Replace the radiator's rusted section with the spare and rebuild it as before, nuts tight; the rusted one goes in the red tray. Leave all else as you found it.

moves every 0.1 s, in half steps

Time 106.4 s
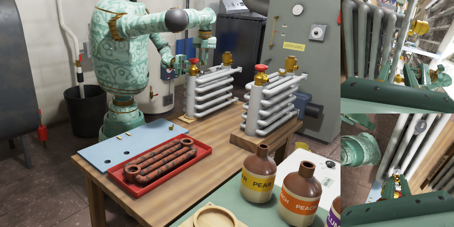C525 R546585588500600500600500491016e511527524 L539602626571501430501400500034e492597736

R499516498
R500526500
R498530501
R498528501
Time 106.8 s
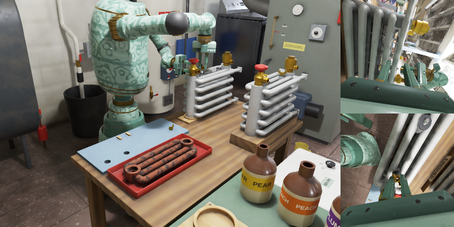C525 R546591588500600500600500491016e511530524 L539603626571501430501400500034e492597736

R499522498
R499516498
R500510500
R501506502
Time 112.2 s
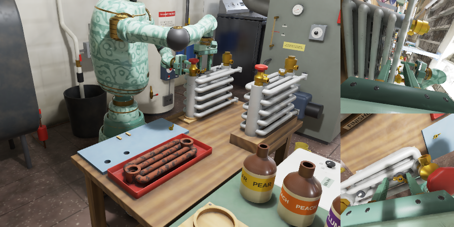C525 R546593591500600500416500446048e515545527 L539602626571501430501400500034e492597736

R503500558
R530500540
R546498515
R550498487
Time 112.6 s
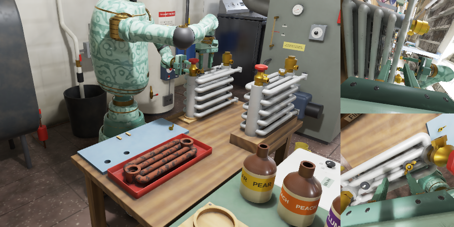C525 R552593598499600500415499447048e518544534 L539602626571501430501400500034e492597736

R544500462
R522500446
R497500442
R470500460
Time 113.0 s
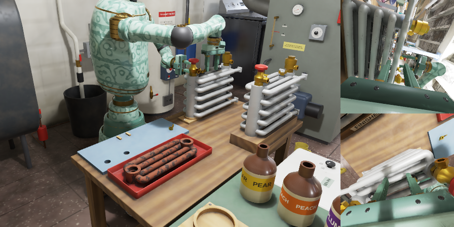C525 R557593588500600500415500447048e515543528 L539603626571501430501400500034e492597736

R451500482
R447500513
R456498538
R475498554
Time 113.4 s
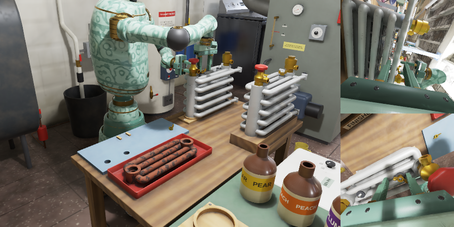C525 R547593589500600500416500446048e513544525 L539602626571501430501400500034e492597736

R501500557
R527500539
R546500518
R549498488
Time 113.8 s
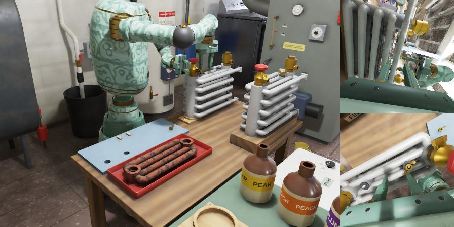C525 R552593598499600500415499447048e518544534 L539602626571501430501400500034e492597736

R539496465
R520482470
R503470488
R497478500
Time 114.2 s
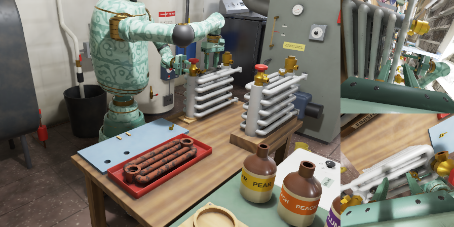C525 R557590593500600500415500447048e518541532 L539602626571501430501400500034e492597736

hold
R498498501
hold
hold
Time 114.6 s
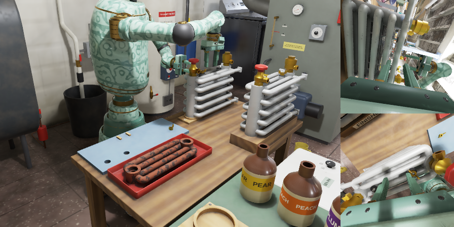C525 R557589593500600500416500446048e518541532 L539602626571501430501400500034e492597736

hold
R457502480500454500494
R422504464500408500500
R441500472500394500500
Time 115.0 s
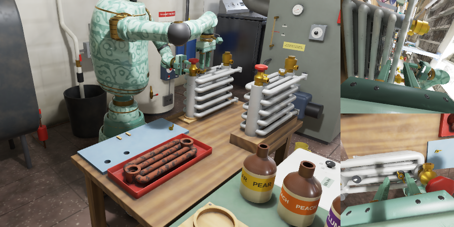C525 R547589588501600500447500415042e513539525 L539602626571501430501400500034e492597736

R480498490501392502500
R500500500501390502500
R500500500500390500500
R497498500500392500500
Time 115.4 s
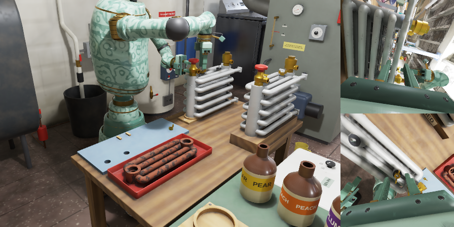C525 R546589588500600500528500404042e512535523 L539603626571501430501400500034e492597736

R498498501501392502500
R500498500501392502500
R500498500500390500500
R500500500500390500500
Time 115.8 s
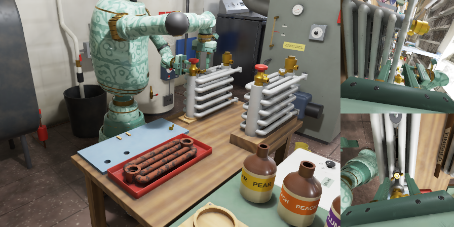C525 R546589588500600500590500456042e511530524 L539602626571501430501400500034e492597736

R500498500500392500500
R500498500502392499500
R498498501501392502500
R499500498501392502500
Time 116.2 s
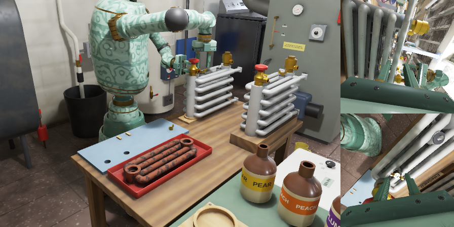C525 R546589588500600500593500536042e511527525 L539602626571501430501400500034e492597736

R500500500500392500500
R497500500500392500500
R498498501500392500500
R500504500501392502500
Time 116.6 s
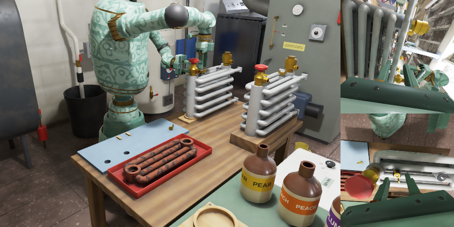C525 R546589588500600500536500593042e511523525 L539602626571501430501400500034e492597736

R500514500501400502500
R499526498500438500500
R497530500500480500500
R498520501
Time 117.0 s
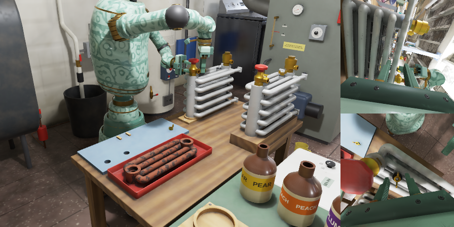C525 R546595588499600500498500600042e511525526 L539603626571501430501400500034e492597736

hold
hold
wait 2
R500498500500500500460
R500498500500500500460
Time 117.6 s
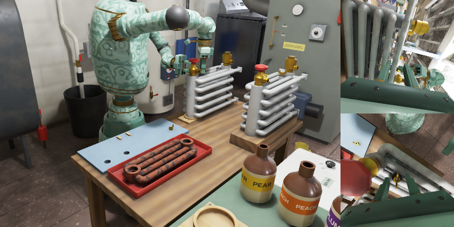C525 R546595588499600500499500600030e512525526 L539602626571501430501400500034e492597736

R497500500500500500470
R498500501
R498500501500524500500
R499500498500568500500
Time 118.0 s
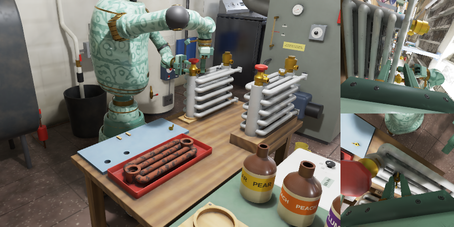C525 R546595588500600500506500600016e511525526 L539602626571501430501400500034e492597736

R499500498499598498500
R500500500499604498500
R498500501500606500500
R498500501500606500500
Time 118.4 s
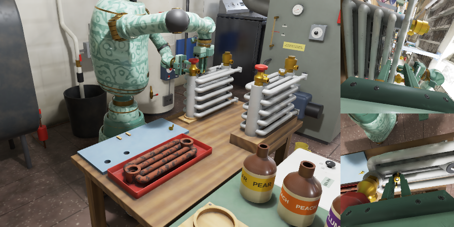C525 R546595588500600500574500568016e512528525 L539602626571501430501400500034e492597736

R498500501500608500500
R500500503500608500500
R501500502500610500500
R500500500499608498500
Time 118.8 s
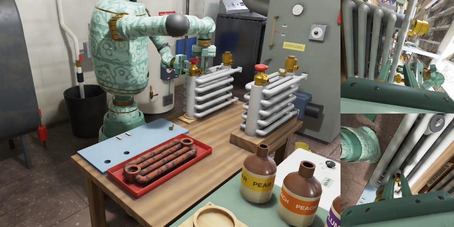C525 R546595588500600500600500493017e512532524 L539602626571501430501400500034e492597736

R500500500499584498500
R500500500500540500500
hold
hold
